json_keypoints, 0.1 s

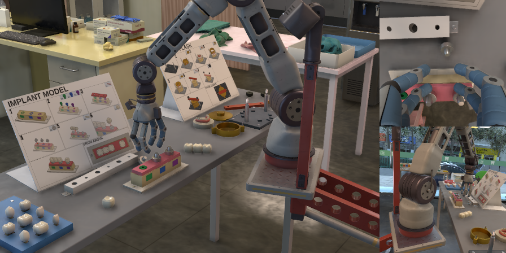R 719 215 84, -4 2 -100, -34 -94 0, 39, tips 19 -28 147, 18 27 147, -18 27 146, -18 -27 147. Base. Camera 82 1785 826, 28 -88 -37, -95 -30 0
{"arm": {"points": [723.6, 212.7, 204.1, 728.5, 242.3, 84.2, 708.6, 187.1, 84.2], "thumb": [18.7, -27.6, 146.8], "index": [18.4, 27.1, 146.9], "middle": [-18.4, 26.7, 146.1], "ring": [-18.4, -27.0, 146.6]}, "base": [0.0, 0.0, 0.000]}

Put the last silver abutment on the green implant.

{"arm": {"points": [735.8, 199.5, 182.2, 743.2, 228.0, 62.1, 726.0, 171.3, 62.2], "thumb": [18.7, -27.7, 146.7], "index": [18.4, 28.1, 146.5], "middle": [-18.4, 26.5, 146.2], "ring": [-18.4, -26.6, 146.4]}}
